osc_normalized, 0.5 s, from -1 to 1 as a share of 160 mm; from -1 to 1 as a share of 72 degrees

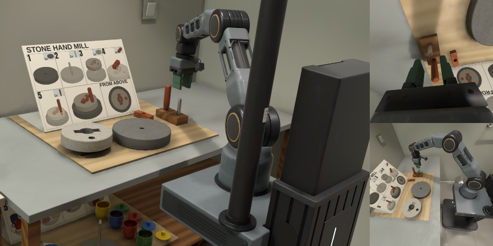R 560 -223 162, 0 1 -100, 1 100 1, 36. Base. Camera -606 943 625, 65 -67 -35, -69 -72 10

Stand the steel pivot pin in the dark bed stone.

[0.021, -0.013, -0.121, -0.001, -0.008, 0.000, 0.23, 0.000, 0.000, 0.000]
